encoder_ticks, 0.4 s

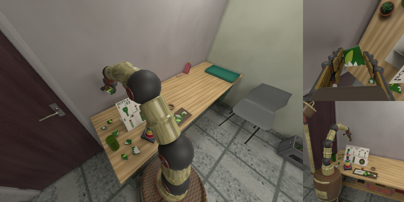R joints 3 12 26 75 0 34 59, 801 -39 336, 54 -3 -84, -75 -46 -47, 51. Torso joints 176. Base. Camera 43 139 891, 54 -46 -70, -64 -77 0
2083,2187,2340,2904,2053,2432,2725,51,176,0,0,2048

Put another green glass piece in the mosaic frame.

2146,2054,2374,3039,2056,2416,2373,46,176,0,0,2048
